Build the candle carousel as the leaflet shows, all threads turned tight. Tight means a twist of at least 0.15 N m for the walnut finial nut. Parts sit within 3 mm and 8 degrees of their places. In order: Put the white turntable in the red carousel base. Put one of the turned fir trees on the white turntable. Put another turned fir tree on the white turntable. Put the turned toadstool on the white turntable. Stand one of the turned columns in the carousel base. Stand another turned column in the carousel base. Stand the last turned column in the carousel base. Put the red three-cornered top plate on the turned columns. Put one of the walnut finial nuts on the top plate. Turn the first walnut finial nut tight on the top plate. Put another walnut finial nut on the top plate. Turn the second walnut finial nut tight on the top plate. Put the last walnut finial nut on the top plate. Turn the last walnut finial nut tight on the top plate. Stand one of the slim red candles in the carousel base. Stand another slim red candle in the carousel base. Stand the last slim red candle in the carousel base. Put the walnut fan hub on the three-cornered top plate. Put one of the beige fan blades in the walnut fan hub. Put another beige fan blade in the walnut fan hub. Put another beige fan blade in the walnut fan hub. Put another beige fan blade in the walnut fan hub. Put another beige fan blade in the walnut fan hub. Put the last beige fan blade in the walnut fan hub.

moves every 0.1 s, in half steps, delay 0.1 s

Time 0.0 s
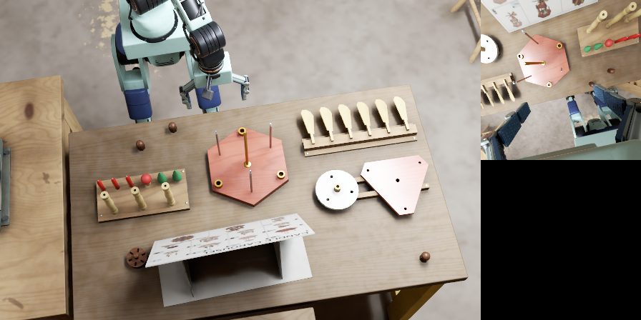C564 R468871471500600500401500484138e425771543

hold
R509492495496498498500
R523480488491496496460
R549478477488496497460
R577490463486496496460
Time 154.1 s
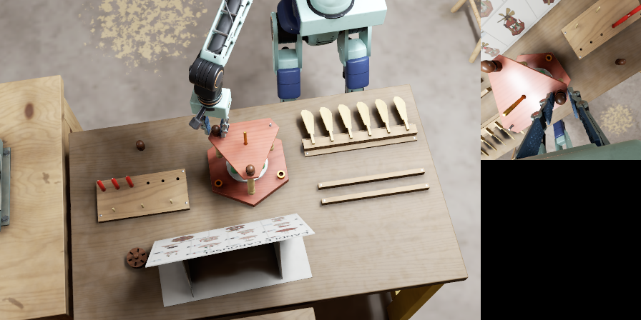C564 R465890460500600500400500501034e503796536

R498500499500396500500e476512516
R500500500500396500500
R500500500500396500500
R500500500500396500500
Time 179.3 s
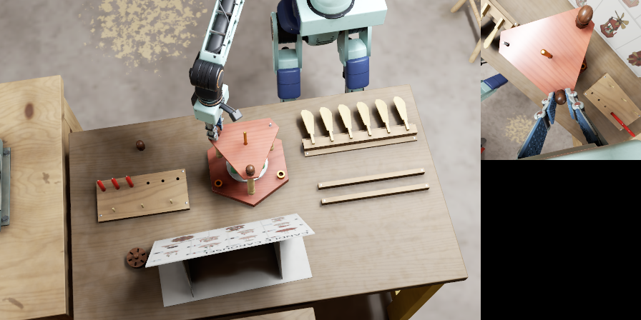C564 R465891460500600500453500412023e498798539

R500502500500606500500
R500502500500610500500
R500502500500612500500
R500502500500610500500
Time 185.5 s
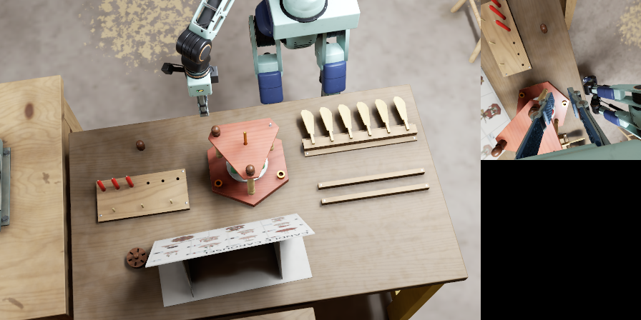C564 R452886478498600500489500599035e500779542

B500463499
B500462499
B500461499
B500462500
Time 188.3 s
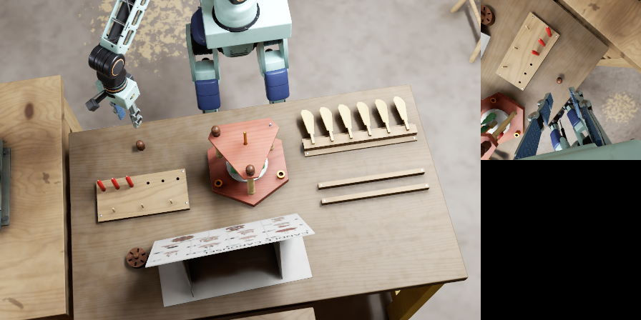C564 R403893471499600500408499539042e446781536

R501566498500430500500e461520494
R500568500500428500500
R501564498500428500500
R501560498500428500500
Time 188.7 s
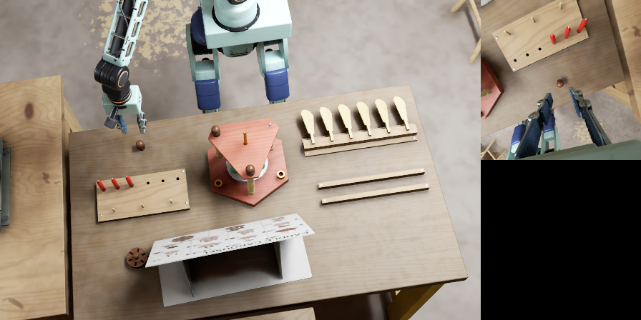C564 R403907471499600500401499487042e438786534

R501554498500428500500
R500546500500430500500
R500534500500434500500
R500526500499442502500
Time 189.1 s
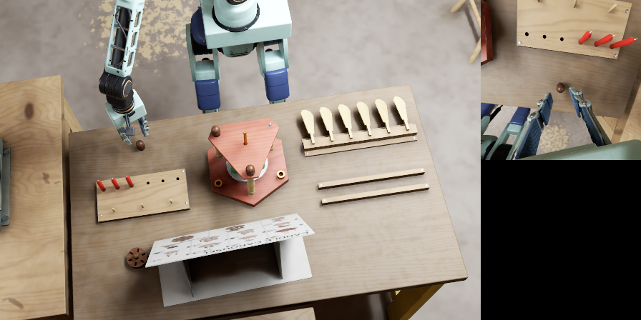C564 R403917471499600500417499444042e432790533

R500522500499458502500
R502518501500474500500
R500510500500488500500
hold
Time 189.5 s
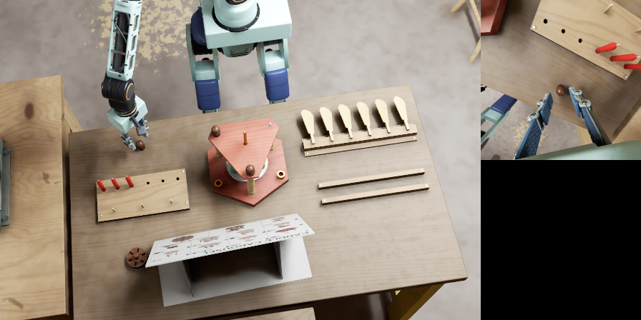C564 R403921471499600500437499423042e428793533

hold
R500500500500500500500
hold
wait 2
R501514498500496500500
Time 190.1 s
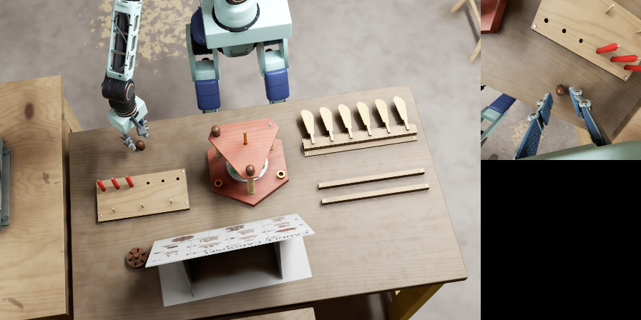C564 R403921471499600500437499422042e428793533

R503528499500492500500
R503536499
R500538500
R498530499
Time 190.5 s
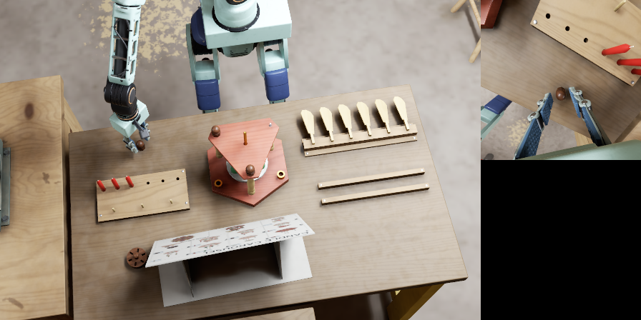C564 R403928470499600500440499420042e426796530

R500520500
R500510500
hold
hold
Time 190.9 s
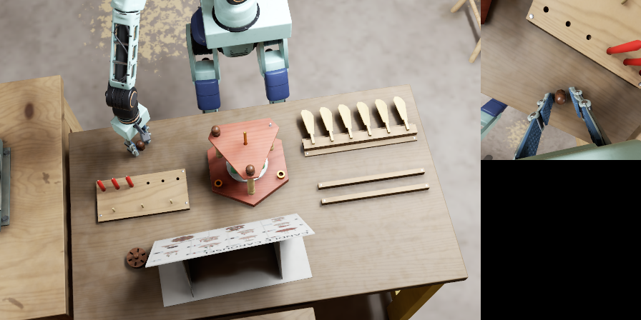C564 R403931470499600500440499420042e425798529

R500500500500500500460
R500500500500500500460
R500500500500500500460
hold
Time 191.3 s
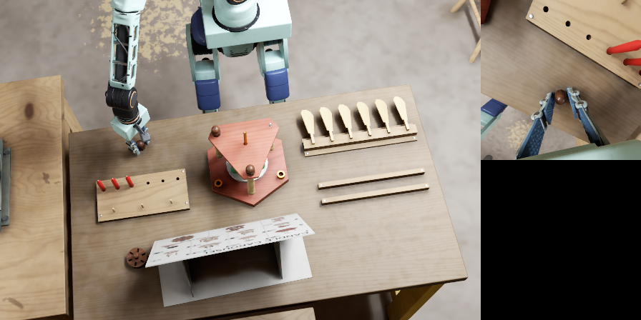C564 R403931470499600500440499420024e425798529

hold
hold
hold
hold
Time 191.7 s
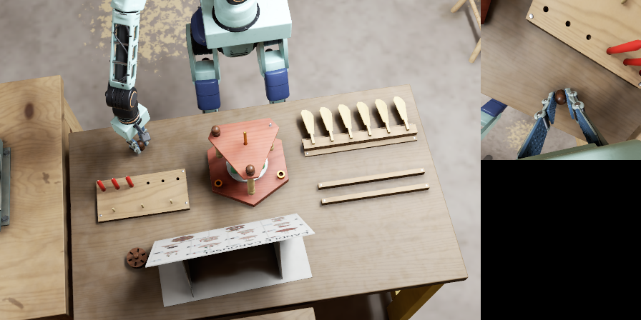C564 R403931470499600500440499420023e425798529

R500478500500494500500e500492515
R500452500500488500500
R502424501500476500500
R504404500500466500500
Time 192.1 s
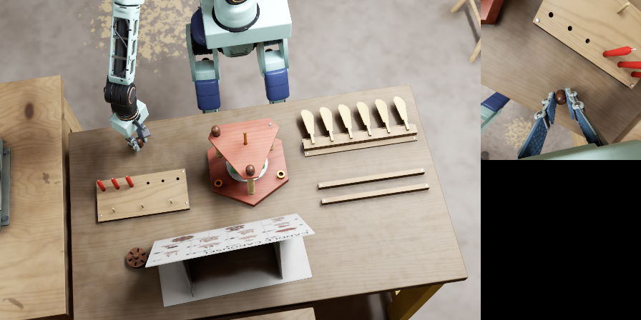C564 R403922470498600499448498415023e427793534

R508390501502460501500
R517386501503456499500
R533390499503450499500
R551396498503444499500
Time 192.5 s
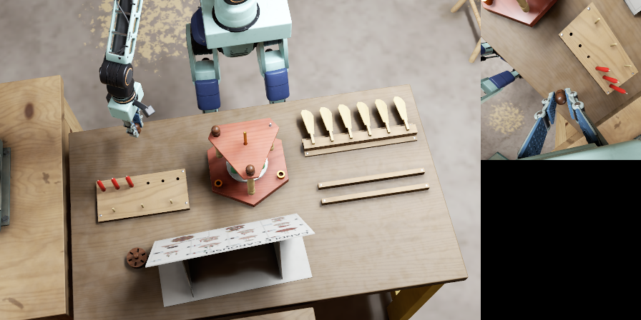C564 R407897470498600499478499402023e435784543

R571410497503442499500
R587426496503442499500e545470526
R602448496503444499500
R613464496503448499500
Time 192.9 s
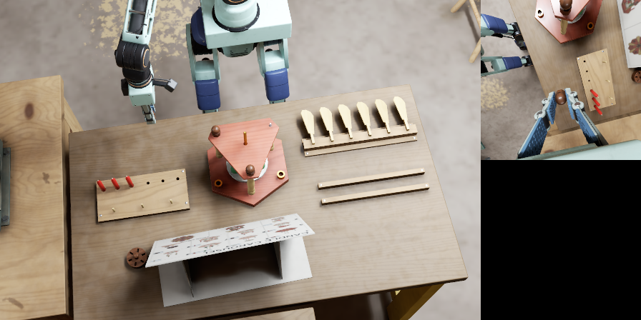C564 R422882470498600499516499401023e444778548

R615484495503452499500
R616494493501454498500
R618502494501456498500
R618504494501460498500
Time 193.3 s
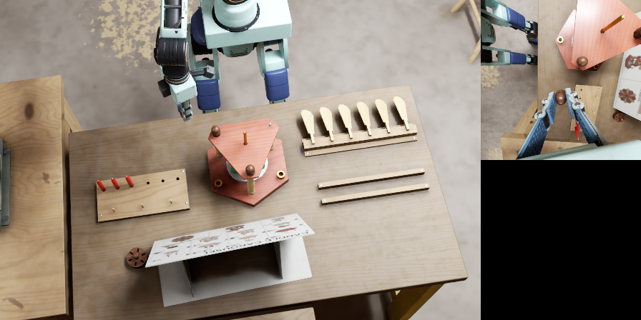C564 R450878469498600499553501415023e456773550

R618506494501464498500e514500488
R616506493501468498500
R616506493501470498500
R618506494501470498500
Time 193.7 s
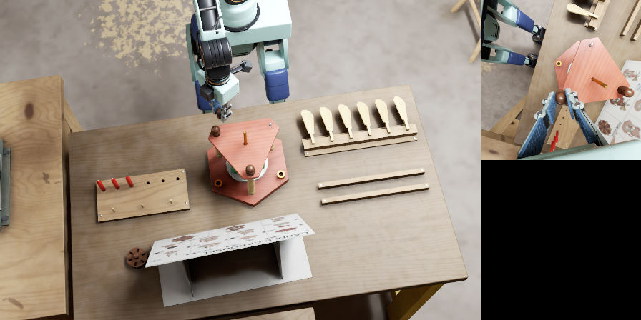C564 R473879468498600500571501430023e458773548

R612510493501466498500
R603512494499464497500
R586518493499460497500
R562520496501458498500
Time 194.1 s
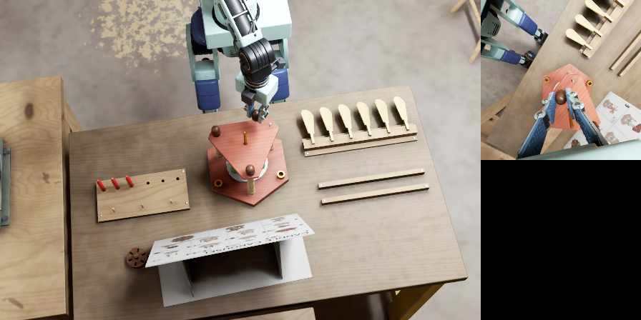C564 R498882466498600500589501454023e459776536

R536522498501466498500
R516520498498478499500
R502512501498490499500
hold
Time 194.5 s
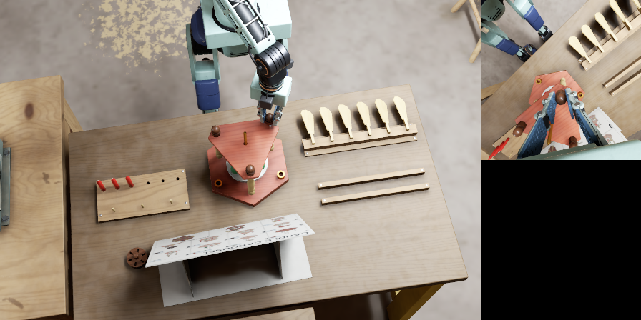C564 R503886466498600499596501471023e458779532

R500500500
hold
hold
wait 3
R502500494502500496500
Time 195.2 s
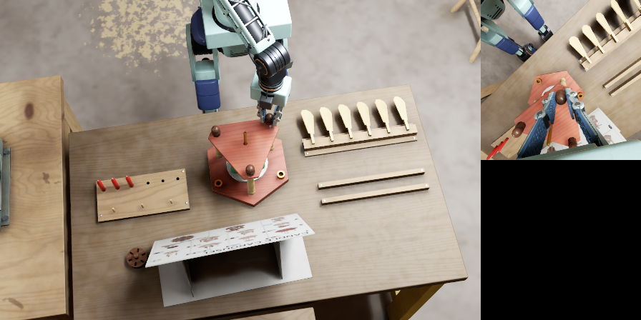C564 R503886466499600499596501471023e458778532

R504500491501500494500
R501504492
R501508498
R500510500
